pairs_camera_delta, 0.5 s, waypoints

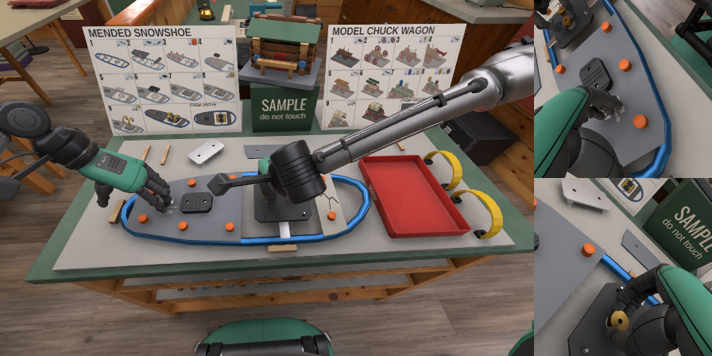R 5 38 477, 0 63 78, -18 -76 62, 17, tips 17 30 124, 24 62 125, 6 63 125, -10 40 59, -21 40 53. L -289 59 455, -24 62 75, -97 -10 -22, 96, tips 15 12 123, 21 -106 124, 4 -107 125, -13 -107 122, -28 -104 102. Base. Head -3 43. Camera 1276, 1 -63 -78

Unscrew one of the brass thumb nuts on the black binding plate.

R: position x=+2 y=-3 z=+3 rotation rx=+0.0 ry=+1.8 rz=+2.2 grip=+4 thumb thumb_x=+0 thumb_y=-3 thumb_z=+0 index index_x=+1 index_y=+2 index_z=+0 middle middle_x=+0 middle_y=+3 middle_z=+0 ring ring_x=+0 ring_y=+0 ring_z=+1 little little_x=+0 little_y=+0 little_z=+0 | L: position x=-2 y=+6 z=+6 rotation rx=-0.9 ry=-1.6 rz=+1.3 thumb thumb_x=+0 thumb_y=+0 thumb_z=+0 index index_x=+0 index_y=+0 index_z=+0 middle middle_x=+0 middle_y=-1 middle_z=+1 | base forward=+0 left=+0 turn_left=+0.0
